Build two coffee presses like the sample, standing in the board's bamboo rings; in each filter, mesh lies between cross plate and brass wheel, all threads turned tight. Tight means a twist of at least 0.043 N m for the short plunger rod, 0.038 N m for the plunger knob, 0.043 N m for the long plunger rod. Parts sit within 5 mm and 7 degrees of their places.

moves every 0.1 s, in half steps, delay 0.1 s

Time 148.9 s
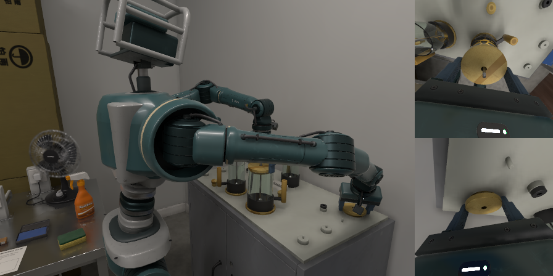C513 R623619446520584550406501535073e561543372 L543581457501600500553500415093e494516513

hold
L500504500
L500508500
hold
L500504500502500499510
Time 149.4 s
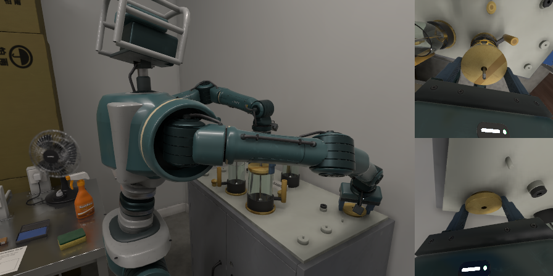C513 R623619446520584550406501535073e561543372 L543582457501600500553500415093e494516513

hold
hold
hold
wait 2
L500472500e494480499
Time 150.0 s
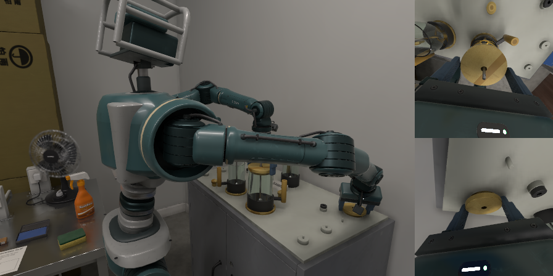C513 R623619446520584550406501535073e561543372 L543582457502600501553500415103e494516513

L500440500e491466497
L500420500e486460497
L499418503e486462497
L500436512
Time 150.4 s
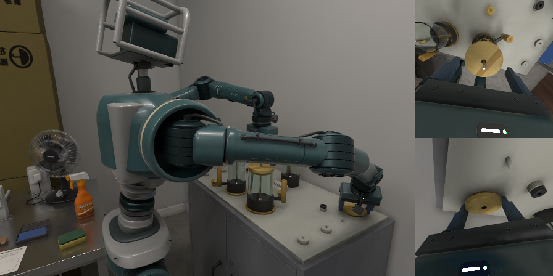C513 R623619446520584550406501535073e561543372 L543569457502600501553500415103e492508512

R500496500 L500462522
R498468501 L501488531498492501500
R497434502e502448484 L502508539500482500460
R487410506 L502528558500474500460
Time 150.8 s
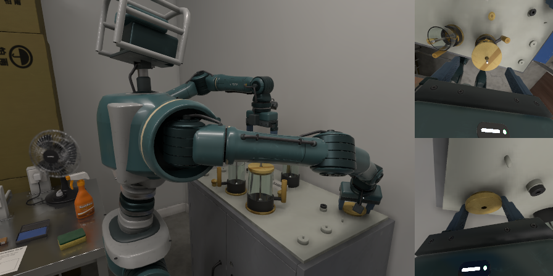C513 R623614446520584551406501535073e561538370 L543563462501600500557500418102e489506516

R474402515 L502544580500470500460
R458406523 L502554592500470500460
R443416530498496501500 L504552593500470500466
R435436533500480500500 L502550592500468500500
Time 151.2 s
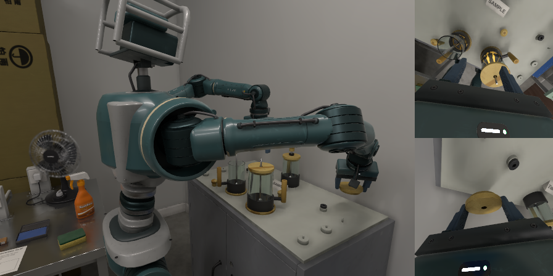C513 R616594450520584550406501535073e560522366 L544572480501600501573500432066e483512526

R429454534500462500500 L502552592500468500500
R428468535501448502500 L504552590500470500500
R423474539501442502500 L505552592500470500500
R413474542500446500500 L504550593502470499500
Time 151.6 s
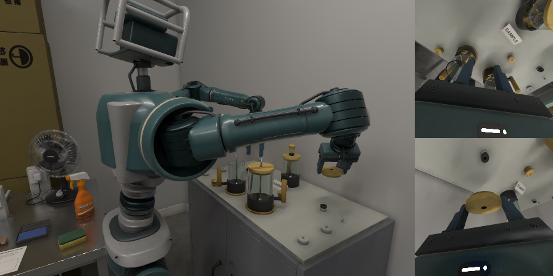C513 R601584457504584554400501505073e560521365 L545583500501600500587499451046e478519533

R405472548500452500500 L502550592502468499500
R400470548500456500500 L502552592500468500500e484524515
R402472547501456502500 L504552590500470500500
R403472545501456502500 L505550592502470499500
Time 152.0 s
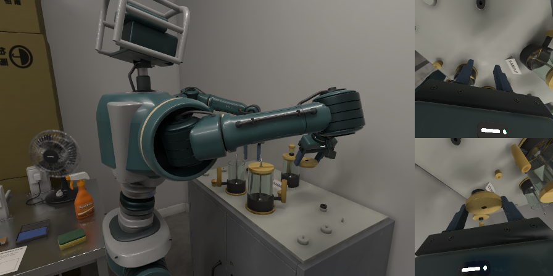C513 R580579467485584552405502470073e560520371 L546595520501600500596499473046e474525537

R401470546500456500500 L504550590502470499500
R401470546500456500500 L501548585500472500500
R401472546500456500500 L503542577499474498500
R404472544498456501500 L502532558502480499500
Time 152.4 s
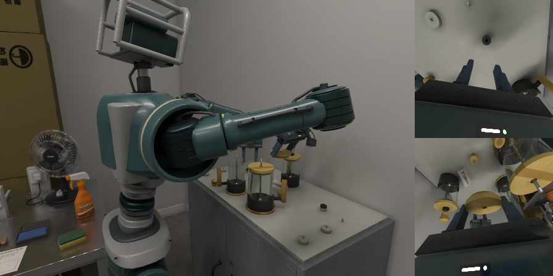C513 R559572477469584544420502440073e559518381 L546605539500600500600500495046e474532538

R403470545499456503500e486486569 L501522538502486499500
R403472545501456502500 L502510518
R406474542502456499500 L502502506500498500500
R422480534500456500500
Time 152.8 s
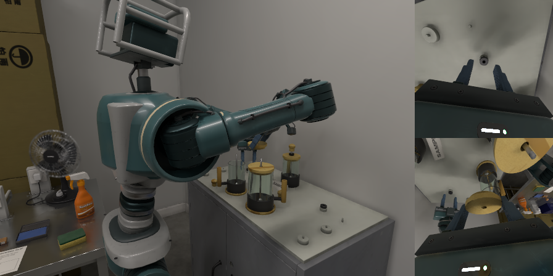C513 R537566487456584531444501417073e555516397 L547609546501600500600499503046e475535537

R440490525500460500500
R454510521501476502500
R463530517
R479546511
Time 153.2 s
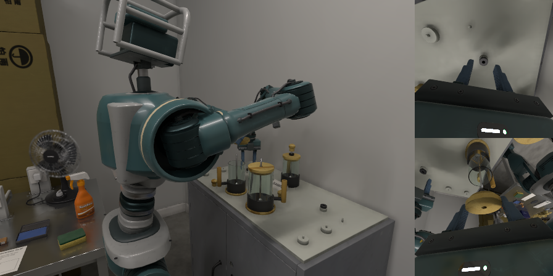C513 R525566493450584520465501406073e552518406 L547609546501600500600499504046e475534537

R492550505500500500500
R498534501
hold
hold
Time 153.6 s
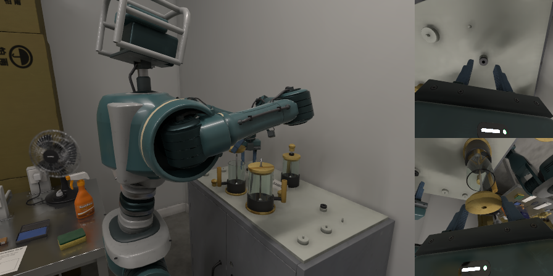C513 R522574494449584520465501406073e552521407 L547609546501600500600499503046e475534537

hold
hold
R503512498 L499520498500500500488
R505526497 L499536498
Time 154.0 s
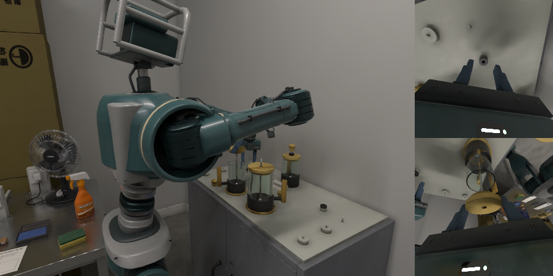C513 R523575493450584520465501406073e553522407 L547610546501600500600499504046e475535537

R503538498 L499538498
R502542499 L499526498
R499542498 L500514500499500498500
R498534501
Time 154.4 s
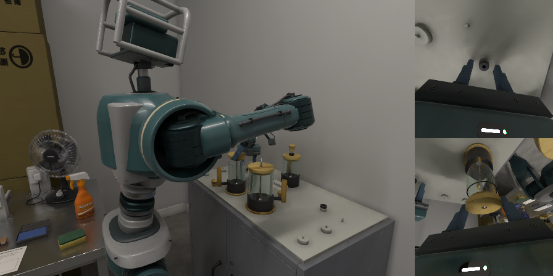C513 R523584493450584520465501406073e553526407 L547616545501600500600499504043e476538537

R500520500
hold
hold
L500498500500500500466
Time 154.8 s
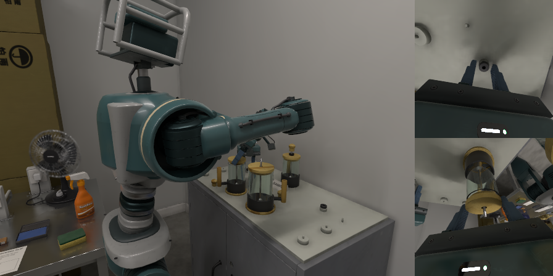C513 R523586493450584520465501406073e553527408 L547617546501600500600499504034e475539537

hold
hold
hold
hold
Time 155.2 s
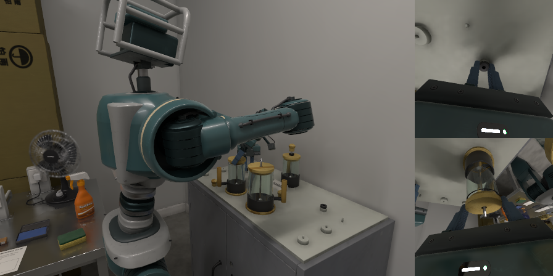C513 R523586493450584520465501406073e553527408 L547616546501600500600499504020e475538537

hold
R498506501
R498512501
hold
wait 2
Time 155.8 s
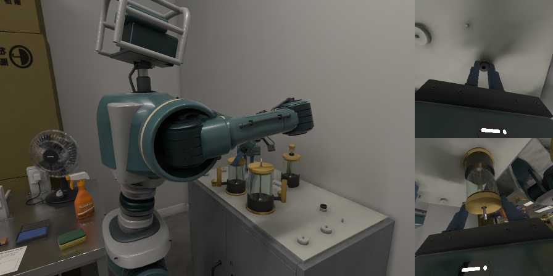C513 R523588493450584520465501406073e553528408 L547616546501600500600499504020e475538537

R499504498
R500510500
hold
R500502500500500500513
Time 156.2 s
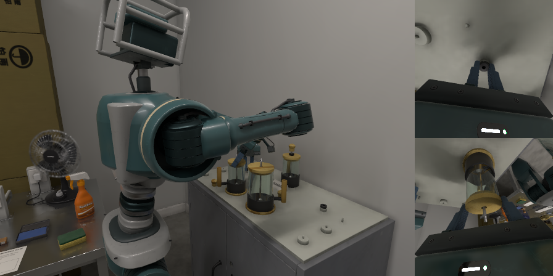C513 R523589493450584520465501406073e553529408 L547616546501600500600499504020e475538537

hold
hold
hold
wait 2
R500470500
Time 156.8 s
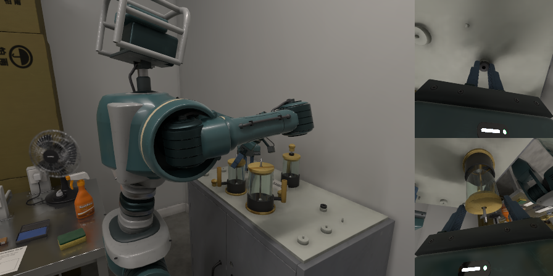C513 R523589493450584520465501406086e553529408 L547616546501600500600499504020e475538537

R500436500
R500412500
R502404499
R513418494
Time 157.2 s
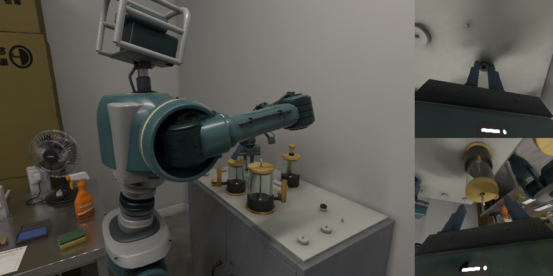C513 R523575493450584520465501406086e553520407 L547616546501600500600499504020e475538537

R523440487499500498500
R536470479497504495500
R549494473495510489460
R570516461493514483500
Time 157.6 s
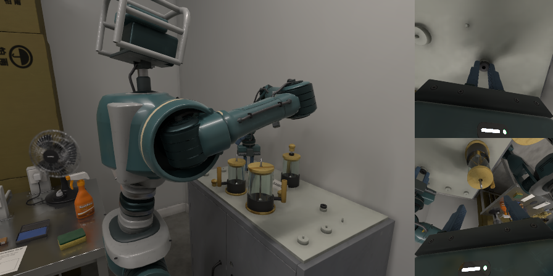C513 R529564490453586520463501407084e553515402 L547616546501600500600499504020e475538537

R588528452492514481500
R596530447491514482500
R598532445490514480500
R596532447488514482500
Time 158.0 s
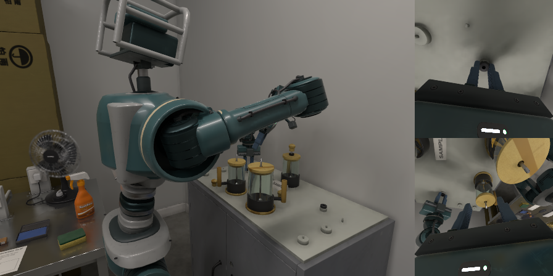C513 R548570479467593519453501412048e556514393 L547616546501600500600499504020e475538537

R598530445488514482500
R597530444488514482500
R595530445488514482500
R595528445488514482500
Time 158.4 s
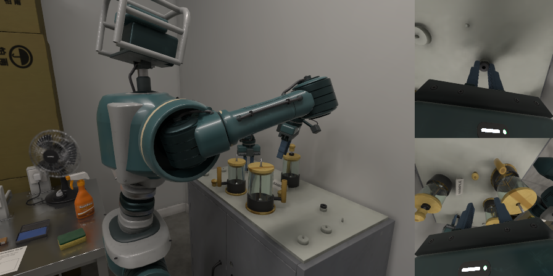C513 R569576467482597513444501417046e557515388 L547616546501600500600499504020e475538537

R594528446486514483500
R583530451485516481500
R569534460484518479500
R559548466488512486500e501514509
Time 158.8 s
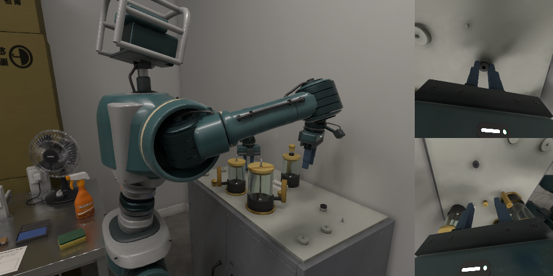C513 R588583456496600504435501424046e558516387 L547616546501600500600499504020e475538537

R554568469e505532508
R540588477
R521598489 L500500500
R507586496
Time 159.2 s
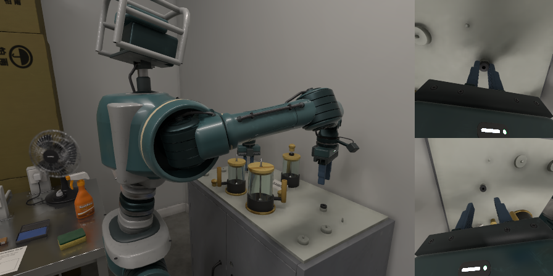C513 R598599450500600501432501426046e559525389 L547616545501600500600499504020e475539537

R502564499
R498534501
R498510501
hold
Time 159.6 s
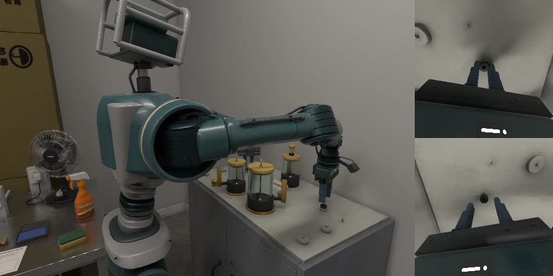C513 R599610450500600501432501426046e560530390 L547616546501600500600499504020e475538537

hold
hold
R501520502500500500488
R499536503
R498538501
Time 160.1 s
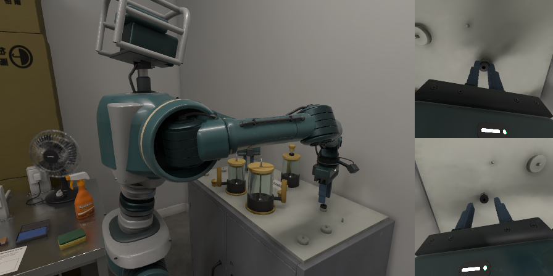C513 R598613450500600501433501426041e559533391 L547616546501600500600499504020e475539537

R500526500
R500514500
hold
hold
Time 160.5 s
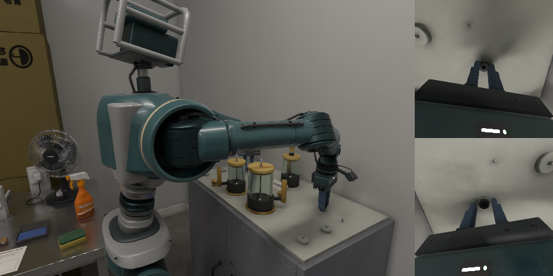C513 R598618451500600501433501426034e559535392 L547616546501600500600499504020e475539537

R500500500500500500466
hold
hold
hold
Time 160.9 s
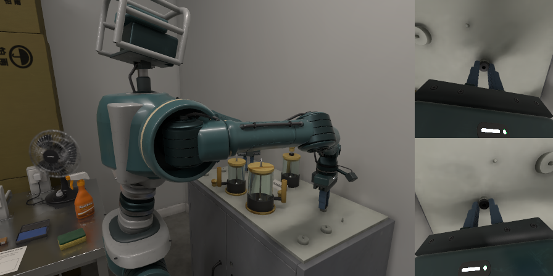C513 R598618451500600501433501426020e559535392 L547616546501600500600499504020e475539537

hold
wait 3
R500468500
R496432501
R481410503
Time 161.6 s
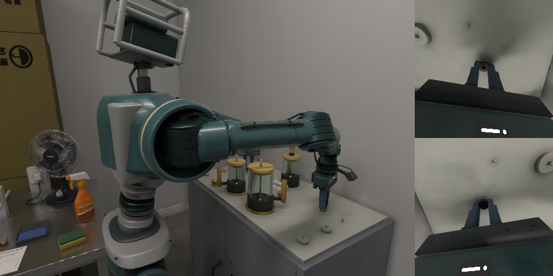C513 R598613451501600501433501426020e560531390 L547616546501600500600499504020e475538537

R463406505
R443410508500496500500
R427420509500492500500
R417430511498490501500
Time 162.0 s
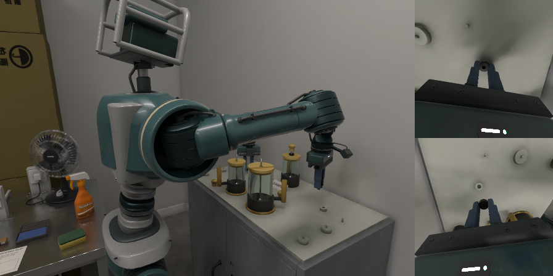C513 R589594452501600501434502425020e559517384 L547616546501600500600499504020e475539537

R412436512499490503500e487446487
R411440513499492503500
R411440513501492502500
R409438514500492500500
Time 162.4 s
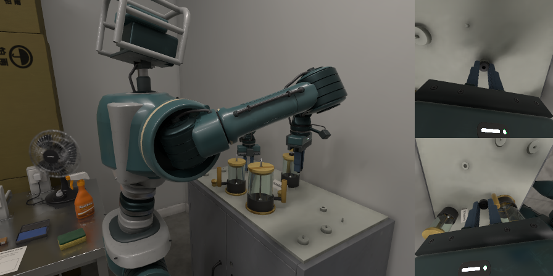C513 R570580454501600501439501421020e556506381 L547616546501600500600499504020e475538537

R411438513498492501500
R412440512498492501500
R419446512501494502500
R439462509501494502500
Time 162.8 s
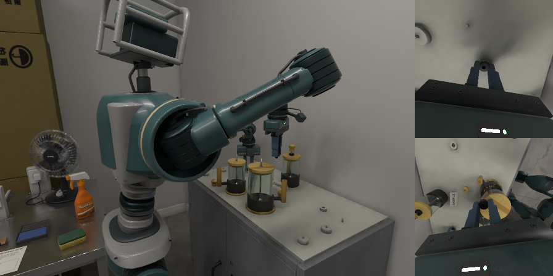C513 R551567457501600501444501417020e551497382 L547616546501600500600499504020e475538537

R458482506
R476510504498498501500
R489530502
R498526501
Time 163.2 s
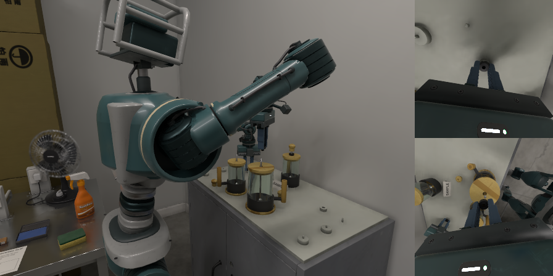C513 R542565458500600500446500416020e551497384 L547616546501600500600499504020e475538537

hold
R500500500
hold
hold
hold
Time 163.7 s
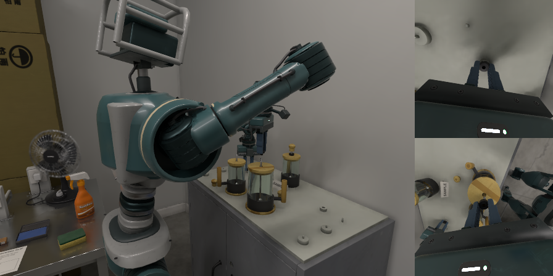C513 R542567458500600500446500416020e551497384 L547616546501600500600499504020e475538537

R499508498
R498518497
R499520498
R499516498
R499510498
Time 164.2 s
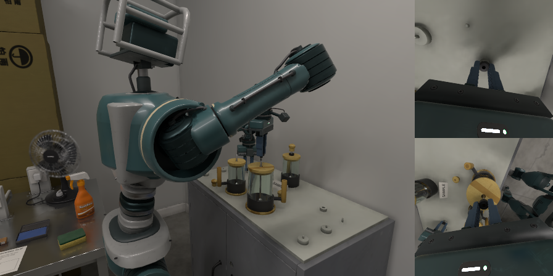C513 R542570458500600500446500416020e552498385 L547616546501600500600499504020e475538537

hold
hold
hold
R501514502
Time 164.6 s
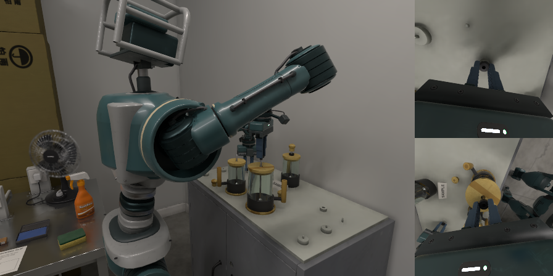C513 R542571458500600500446500416020e552498385 L547616546501600500600499504020e475538537

R501528502
R501530502
R501522502
R500512500
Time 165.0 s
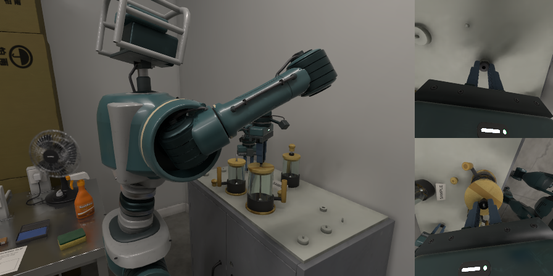C513 R542577458500600500446500416020e553501386 L547616546501600500600499504020e475538537

hold
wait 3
R498502501
R498504501
R500508500
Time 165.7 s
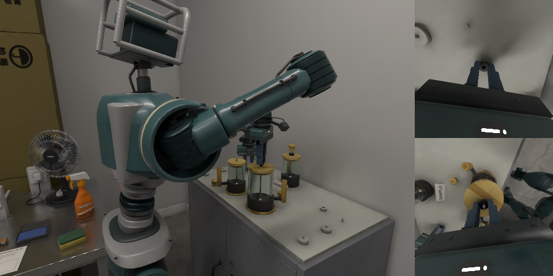C513 R542577458500600500446500416020e553501386 L547616546501600500600499504020e475538537

R500508500
hold
hold
hold
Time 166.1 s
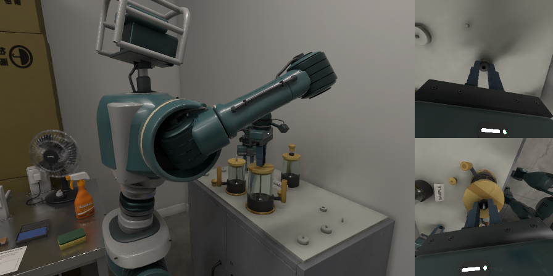C513 R542579458500600500446500416020e553502386 L547616546501600500600499504020e475538537

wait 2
R500504500
R500510500
hold
R500502500500500500512
hold
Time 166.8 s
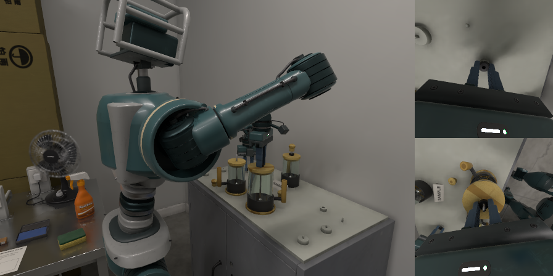C513 R542580458500600500446500416020e553502387 L547616546501600500600499504020e475538537

hold
hold
hold
hold
R500470500e492482495
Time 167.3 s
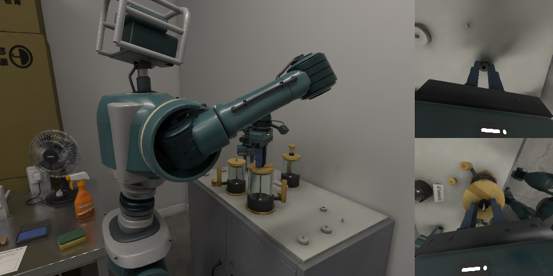C513 R542580458500600500446500416032e553502387 L547616546501600500600499504020e475538537

R501442502e486470490
R502434503
R508444505500498500500
R515466509500486500500
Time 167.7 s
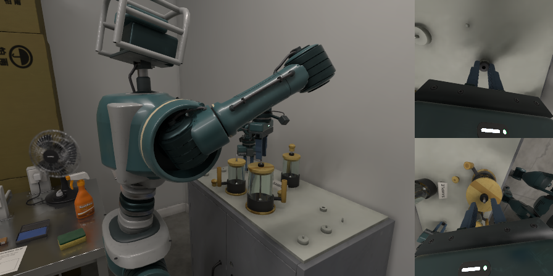C513 R542569459500600501446501416032e551497385 L547616546501600500600499504020e475539537

R523492516500468500500
R539518530500444500500
R555532540500422500521
R565542544500412500500
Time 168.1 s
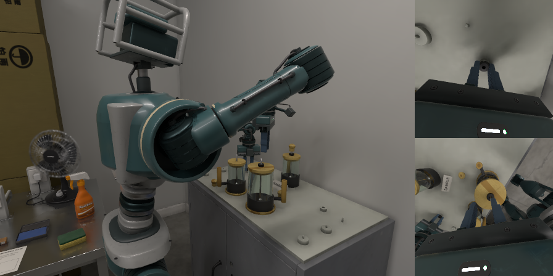C513 R549568463500600501475501403032e553503390 L547616546501600500600499504020e475539537

R565546544500408500500 L500496500
R557552539502408499500 L499470498
R548562533502418499500 L497438495
R536580526502448499500 L492416481
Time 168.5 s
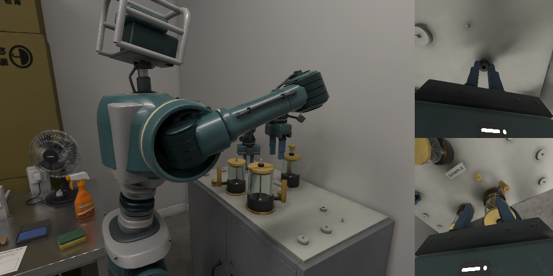C513 R562579472499600501540501408053e555515398 L547612545502600500600498504020e474535538

R528596520 L487408465e479440511
R515602512 L479416447
R507600503 L473428429
R501584502 L468440418
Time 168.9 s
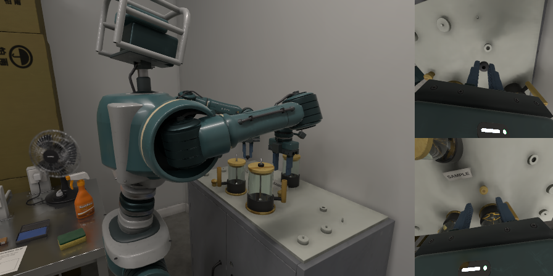C513 R567599476499600501554501416053e555528403 L543594536502600500600498503020e468523541

R500564500e498526511 L466444415
R500532500 L466448415
L467448414
R500500500 L466448412
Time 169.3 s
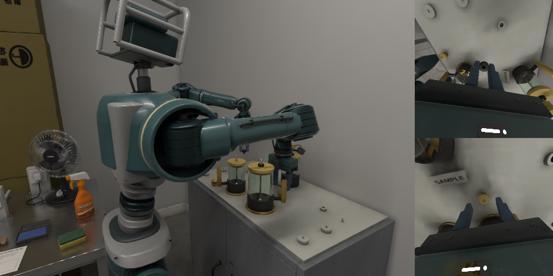C513 R567610476500600501554501416053e555531405 L536582518502600500600498503020e464515541

L466448412
L467450416
L471454423
L478470440e506470484
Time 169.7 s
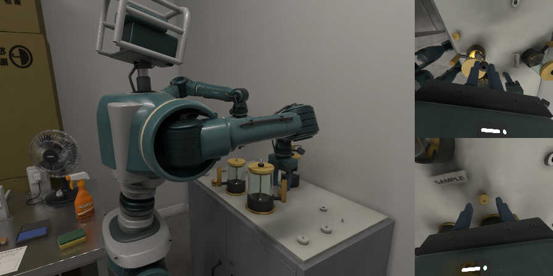C513 R567610476500600501553501415053e555531405 L528570500502600501600498503020e464508539

L483488459e507482488
L490512478
L496530491498500501500
L501526497
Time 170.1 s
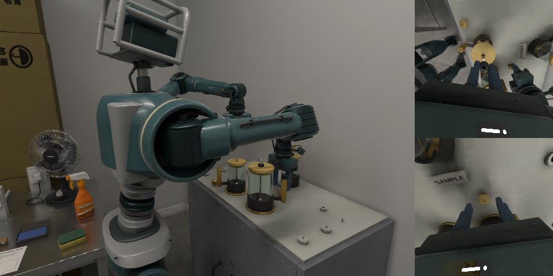C513 R567610476500600501553501415053e555531405 L525570492502600500600498503020e466507538

hold
L500500500
hold
hold
